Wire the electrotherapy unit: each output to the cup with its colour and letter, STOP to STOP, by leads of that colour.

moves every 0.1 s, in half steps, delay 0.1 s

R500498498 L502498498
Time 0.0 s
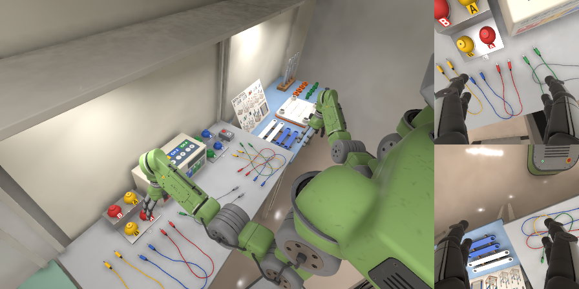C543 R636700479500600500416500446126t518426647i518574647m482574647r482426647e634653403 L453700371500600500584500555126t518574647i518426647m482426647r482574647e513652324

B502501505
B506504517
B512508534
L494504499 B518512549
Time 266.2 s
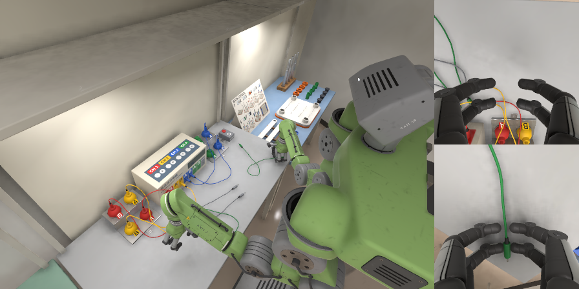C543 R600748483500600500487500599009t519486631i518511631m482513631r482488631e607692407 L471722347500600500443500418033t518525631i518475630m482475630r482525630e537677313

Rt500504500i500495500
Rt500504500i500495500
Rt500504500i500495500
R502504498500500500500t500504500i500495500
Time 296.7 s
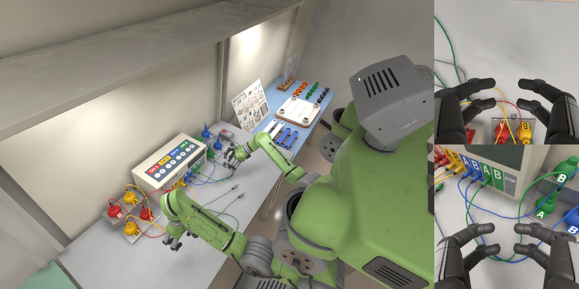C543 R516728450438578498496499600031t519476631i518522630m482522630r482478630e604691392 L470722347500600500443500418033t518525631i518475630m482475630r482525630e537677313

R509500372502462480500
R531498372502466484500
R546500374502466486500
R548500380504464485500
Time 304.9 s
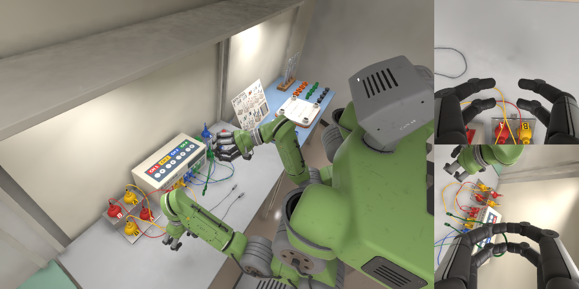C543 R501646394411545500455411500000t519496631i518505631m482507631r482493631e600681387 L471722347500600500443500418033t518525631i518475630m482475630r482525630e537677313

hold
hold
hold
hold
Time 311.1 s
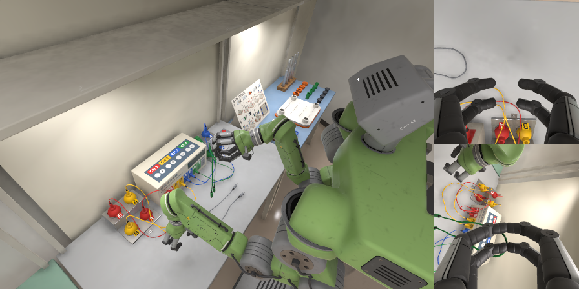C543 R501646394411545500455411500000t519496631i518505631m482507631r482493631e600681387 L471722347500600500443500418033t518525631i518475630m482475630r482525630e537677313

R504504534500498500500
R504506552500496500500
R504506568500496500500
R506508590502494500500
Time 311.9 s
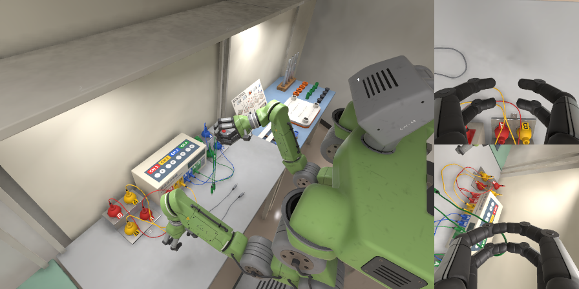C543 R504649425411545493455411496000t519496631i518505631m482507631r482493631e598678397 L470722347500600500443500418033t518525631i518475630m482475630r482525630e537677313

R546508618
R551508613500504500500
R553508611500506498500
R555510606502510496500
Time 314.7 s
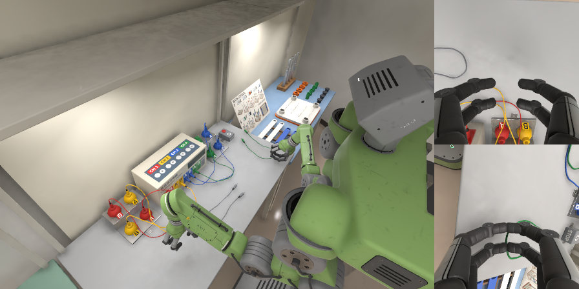C543 R593737475460590514414457529000t519496631i518505631m482507631r482493631e610691390 L471722347500600500443500418033t518525631i518475630m482475630r482525630e537677313

R522526483500498496500
R511514491500498498500
R504504496
hold
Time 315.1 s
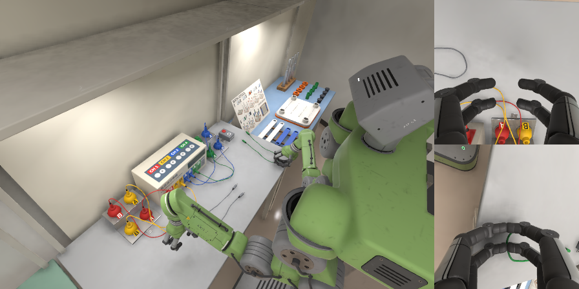C543 R598744471462592512412461527000t519496631i518505631m482507631r482493631e610693388 L471722347500600500443500418033t518525631i518475630m482475630r482525630e537677313

hold
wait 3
R500496498
hold
hold
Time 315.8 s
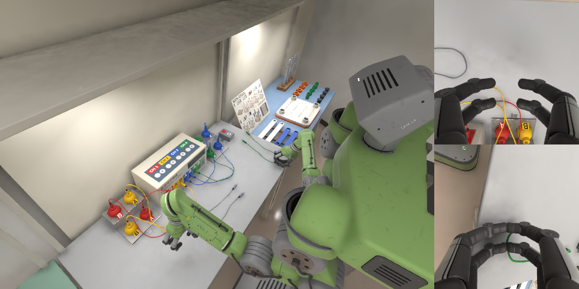C543 R598744471463592512412461527000t519496631i518505631m482507631r482493631e610693388 L471722347500600500443500418033t518525631i518475630m482475630r482525630e537677313

hold
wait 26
R496498486500496504500
R491498471503492510500
R485498453504488516500
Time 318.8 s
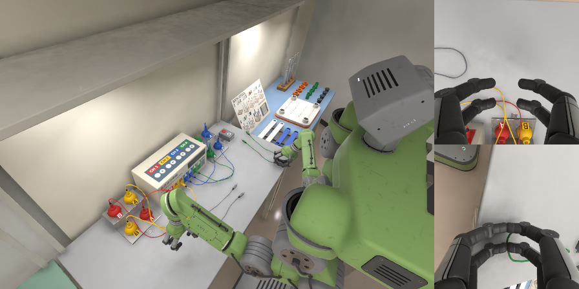C543 R597744470462592511412460526000t519496631i518505631m482507631r482493631e609693388 L471722348500600500443500418033t518525631i518475630m482475630r482525630e537677313

R481496440505484522500
R478496434505480524500
R481496438505480522500
R484498451502486518500
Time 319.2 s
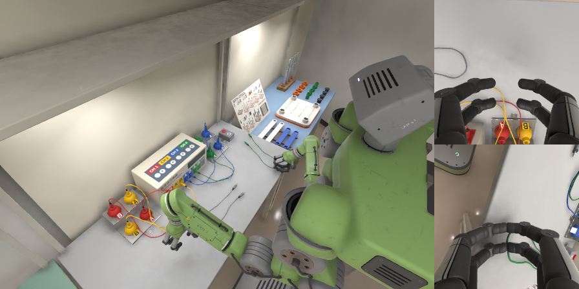C543 R593743459448585509416447515000t519496631i518505631m482507631r482493631e607692378 L471722347500600500443500418033t518525631i518475630m482475630r482525630e537677313

R488498465501490512500
R494500481501494506500
hold
hold
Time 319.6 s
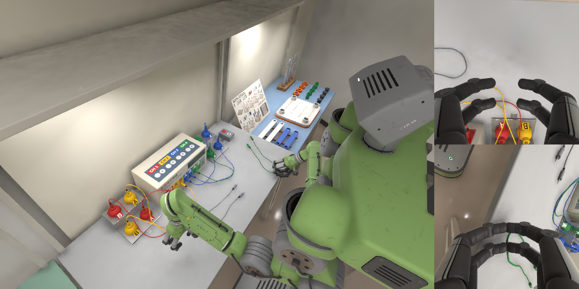C543 R590742451440580506421439507000t519496631i518505631m482507631r482493631e605691373 L471722347500600500443500418033t518525631i518475630m482475630r482525630e537677313

hold
hold
Re502516504
hold
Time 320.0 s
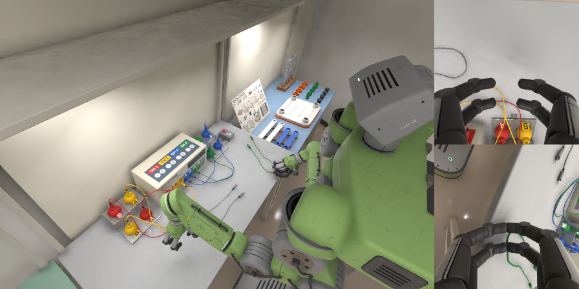C543 R590742451440580506421439507000t519496631i518505631m482507631r482493631e605692373 L471722347500600500443500418033t518525631i518475630m482475630r482525630e537677313

R502498500
hold
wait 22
R502492498t500517485i500473476m500472476r500528476
R500486500t500505494i500488488m500487488r500513488
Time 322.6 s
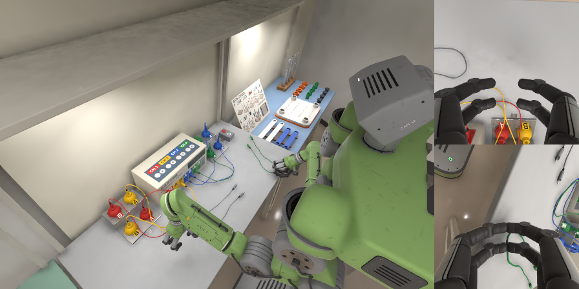C543 R590742451440580506421439507000t519496631i518505631m482507631r482493631e605692374 L471722347500600500443500418033t518525631i518475630m482475630r482525630e537677313

R500490500t500489500i500510498m500508498r500492498
R502496500t499480500i500520500m500518499r500482499
Rt500482502m500520501r500480501
R502494500m500515502r500485502
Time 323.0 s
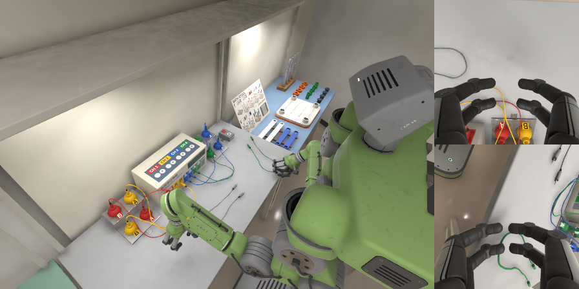C543 R590741451440580506421439507017t519482631i518515629m482515629r482485629e605692374 L471722347500600500443500418033t518525631i518475630m482475630r482525630e537677313

R502478500502498500500t500496501m500506501r500494501
R498460504502496498500m500501500r500499500
R490448521499490494500t500500499
R483448542498480486500
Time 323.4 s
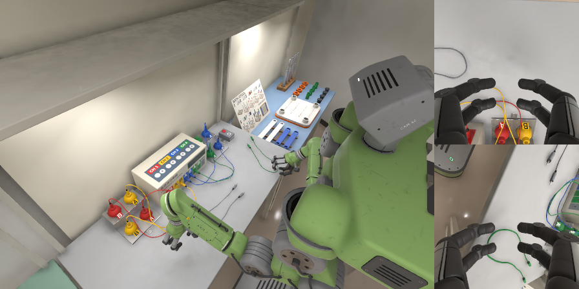C543 R589733453441581504419441504033t519475632i518524631m482525631r482475631e607689376 L471722347500600500443500418033t518525631i518475630m482475630r482525630e537677313

R471460566500472480500
R461476579499470476500
R455490580501470472500
R452498574503472470500
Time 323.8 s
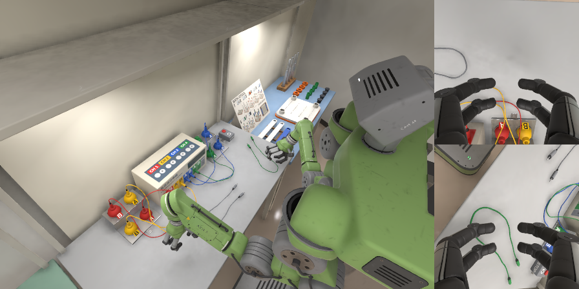C543 R582728468457590492411457486033t519475631i518525631m482525631r482475630e609686397 L471722348500600500442500418033t518525631i518475630m482475630r482525630e537677313

R453502568506476469500
R453504566509480471500
R453506568511482473500
R456508570513484472500
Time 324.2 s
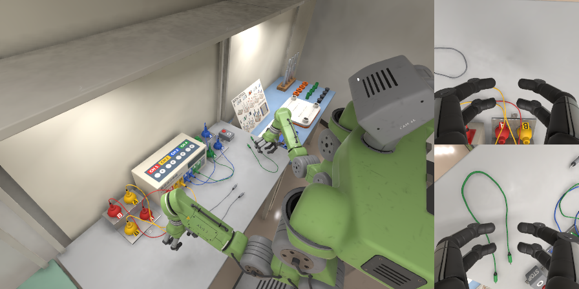C543 R572729483480598491408478469033t519476631i518525631m482525631r482475630e602683415 L471722347500600500443500418033t518525631i518475630m482475630r482525630e537677313

R458512569513488474500
R459518565512492479500
R468524554510494485500
R477528543509496489500
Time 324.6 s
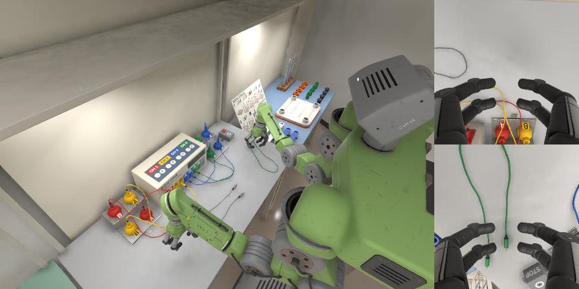C543 R564732496495600496408494461033t519476631i518525631m482525631r482475630e595682426 L471722348500600500443500418033t518525631i518475630m482475630r482525630e537677313

R487530526507498493500
R495530511
R500524502502500500500
R502514500
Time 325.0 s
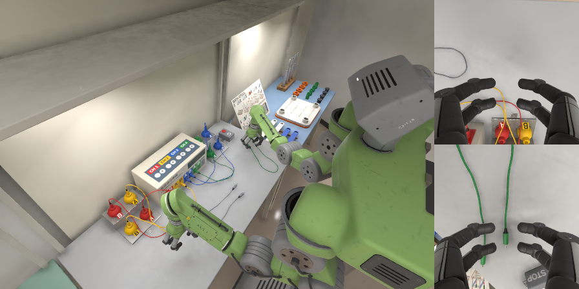C543 R561739502500600499408500460033t519476631i518525631m482525631r482475630e591682431 L471722348500600500443500418033t518525631i518475630m482475630r482525630e537677313

R502506498
hold
hold
R504520498502502500500t500505500i500495500m500495500r500505500
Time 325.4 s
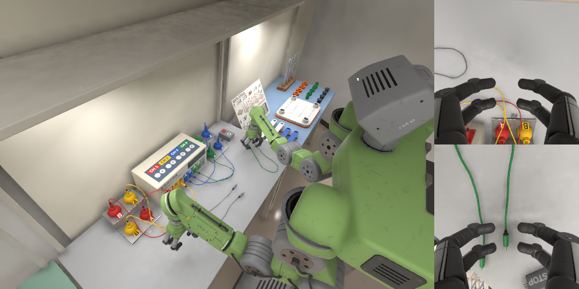C543 R561740502500600499408500460033t519476631i518525631m482525631r482475630e591683431 L471722348500600500443500418033t518525631i518475630m482475630r482525630e537677313

R504538500502504500500
R504540498i500495500m500495500r500505500
R502528498t500502500i500495500m500495500r500505500
R502514498t500502500i500495500m500495500r500505500
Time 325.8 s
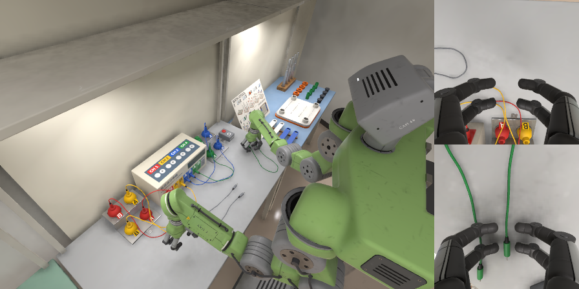C543 R561748502500600500408500461023t519480630i518519630m482520630r482480630e591686430 L471722348500600500443500418033t518525631i518475630m482475630r482525630e537677313

Ri500495500m500495500r500505500
Rt500503500i500495500m500495500r500505500
Rt500503500i500495500m500495500r500505500
Rt500503500m500495500r500505500
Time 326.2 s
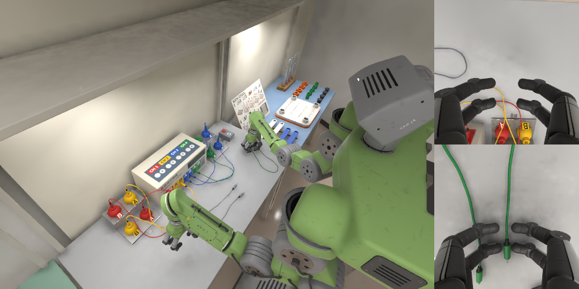C543 R561748502500600500408500461015t519483630i518514630m482515630r482485630e591686430 L471722347500600500443500418033t518525631i518475630m482475630r482525630e537677313

Rt500503501i500496501m500496501r500504501
Rt500504501i500496501m500501501r500499501
Rt500504500i500496500m500501500r500499500
Rt500504500i500495500
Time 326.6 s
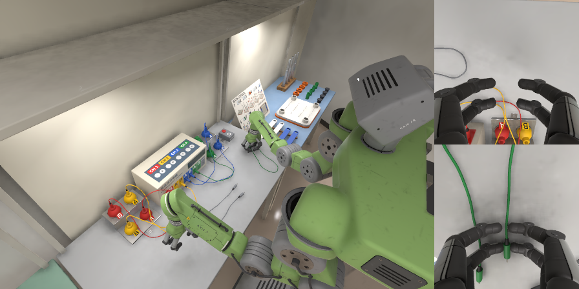C543 R561748502500600501408500461006t519487631i518509631m482513631r482487631e591686430 L471722347500600500443500418033t518525631i518475630m482475630r482525630e537677313

Rt500504500i500495500
Rt500504500i500495500
Rt500504500i500495500
Rt500504500i500495500
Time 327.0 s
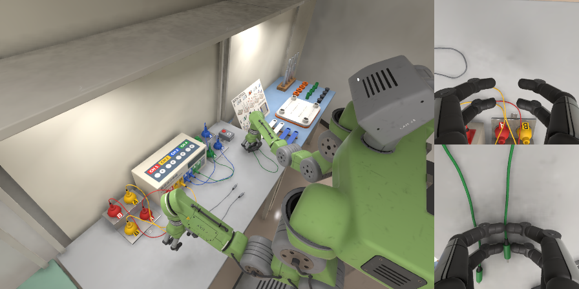C543 R561748502500600501408500461000t519491631i518506631m482513630r482487630e591686430 L471722347500600500443500418033t518525631i518475630m482475630r482525630e537677313

Rt500499500i500499500
Rt500507495i500488492m500488494r500512494
Rt500515489i500478482m500477485r500523485
Rt500520484i500472474m500471477r500529477
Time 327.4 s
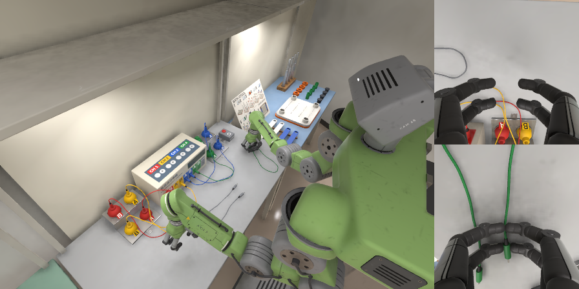C543 R561748502500600500408500461000t519491630i518505630m482511629r482489629e591685430 L471722347500600500443500418033t518525631i518475630m482475630r482525630e537677313

Rm500473479r500527479
Ri500472475
hold
R502494496t499519486
R502474496500502500500
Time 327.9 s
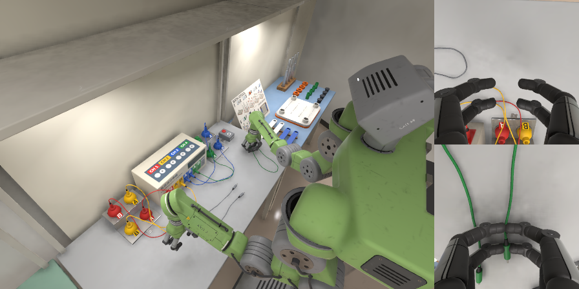C543 R561748502500600500408500461000t519492630i518505630m482510629r482489629e591686430 L471722347500600500443500418033t518525631i518475630m482475630r482525630e537677313

R500450498500502502500
R497430494500500504500t499519485i500471475
R495420489499500506500r500527479
R488414481497500508500
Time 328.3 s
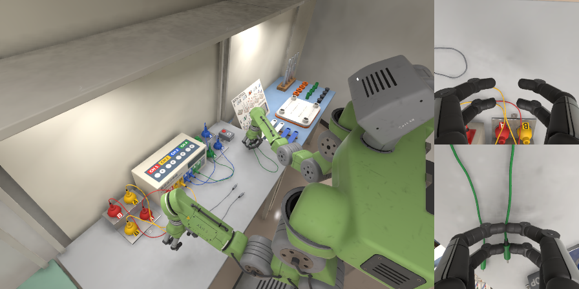C543 R561739502499600501407499462000t519493630i518505630m482510629r482489629e591683430 L471722348500600500443500418033t518525631i518475630m482475630r482525630e537677313

R476418469495496511500
R457432445493490513500
R438452421492486515500
R424470404490482517500
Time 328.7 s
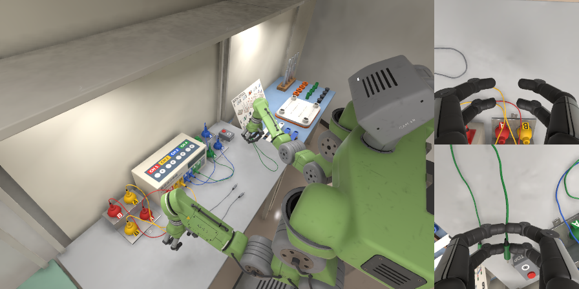C543 R555722494491600498409491459000t518493630i518505630m482510629r482489629e591677427 L471722348500600500443500418033t518525631i518475630m482475630r482525630e537677313

R417484395490478519500
R417494391488476519500
R417502391486474520500
R415506393486474520500
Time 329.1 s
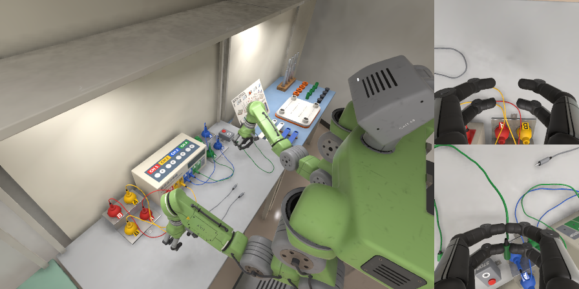C543 R536718470478597488420475446000t518493630i518504630m482510629r482489629e590677414 L471722347500600500443500418033t518525631i518475630m482475630r482525630e537677313

R415512395486474520500
R420526399486474518500
R427540408486474516500
R439552425489478511500
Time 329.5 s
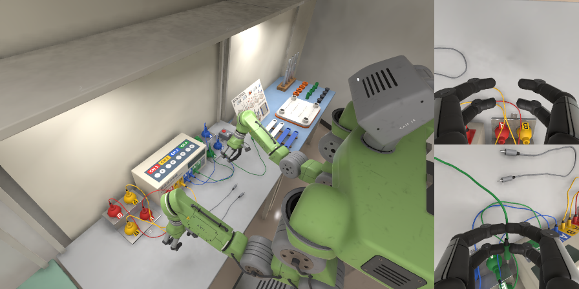C543 R520721451470592476433462436000t518493630i518504630m482510629r482489629e589680409 L471722347500600500443500418033t518525631i518475630m482475630r482525630e537677313

R449556443491484509500
R456550465493488509500
R456540485495492507500
R448530502496494504500
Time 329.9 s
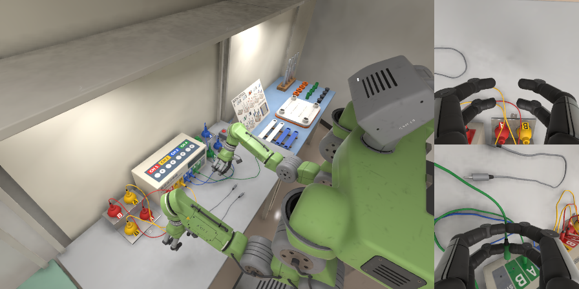C543 R507733438468588465446453430000t518493630i518504630m482510629r482489629e583685409 L471722347500600500442500418033t518525631i518475630m482475630r482525630e537677313

R443520515496496504500
R454510519
R470502518
R483498512
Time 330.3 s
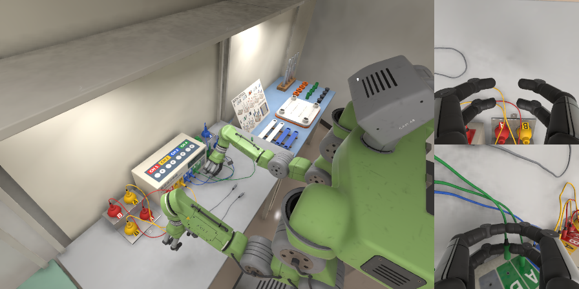C543 R496737441467587462448450430000t518493630i518504630m482510629r482489629e575683415 L470722347500600500443500418033t518525631i518475630m482475630r482525630e537677313

R491498507
hold
hold
hold
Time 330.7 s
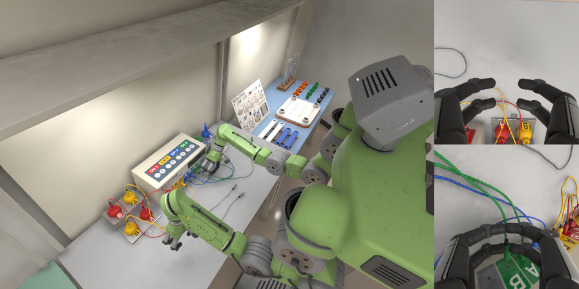C543 R494737442467587462449450430000t518493630i518504630m482510629r482489629e574682416 L471722347500600500443500418033t518525631i518475630m482475630r482525630e538677313

hold
hold
R493498507498498496500
R484496514495498493500
R482494514495498495500
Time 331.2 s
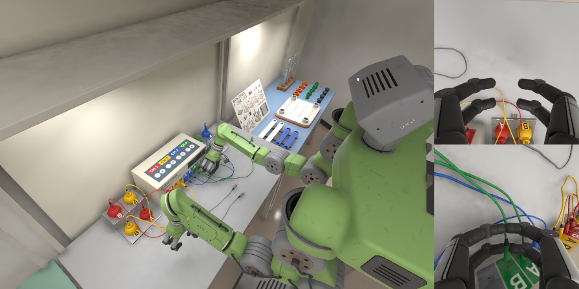C543 R493737443469587461448450430000t518493630i518504630m482510629r482489629e573681417 L471722347500600500443500418033t518525631i518475630m482475630r482525630e537677313

R485496512
R485496512
R485496512
R487496510
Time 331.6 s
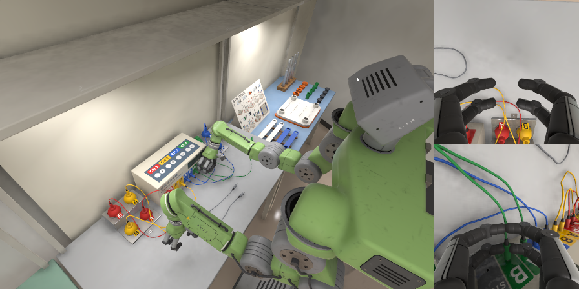C543 R490737446471587459448450431000t518493630i518504630m482510629r482490629e567677421 L471722347500600500442500418033t518525631i518475630m482475630r482525630e537677313

R489498507
R491498507
hold
hold
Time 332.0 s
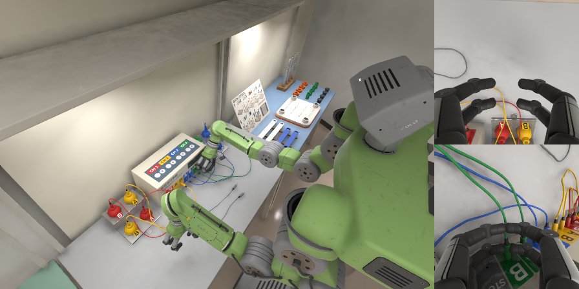C543 R489737446471587460448450431000t518493630i518504630m482510629r482490629e566676422 L471722347500600500442500418033t518525631i518475630m482475630r482525630e537677313

R498496500
R504496498
R506498497
hold
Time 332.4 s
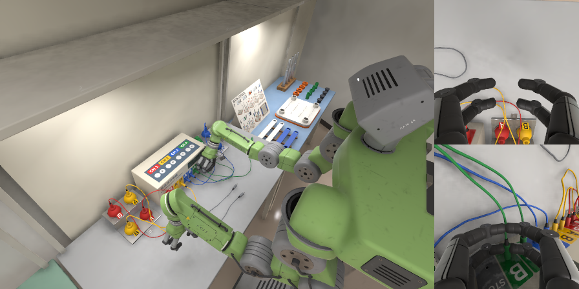C543 R489737446470587460448450431000t518493630i518504630m482510629r482490629e567677422 L470722348500600500443500418033t518525631i518475630m482475630r482525630e537677313

hold
Rt501519485
hold
R502498498t500516487i500475478m500476482r500524482
R500498500t500504494i500491491m500490493r500511493
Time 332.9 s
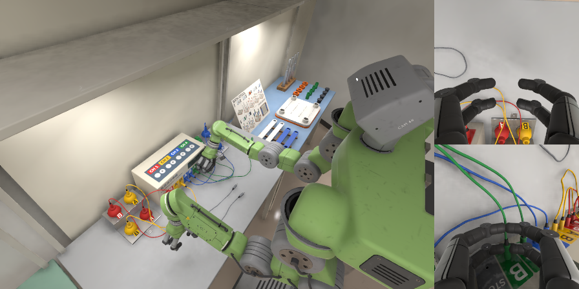C543 R489737446471587460448450431000t519493630i518505630m482510629r482490629e567677422 L470722347500600500443500418033t518525631i518475630m482475630r482525630e537677313

Rt500488501i500512499m500507500r500493500
Rt500483501i500520501m500514502r500486502
Rt500482502i500522501m500516502r500484502
R502498500t500490501i500514502r500488502
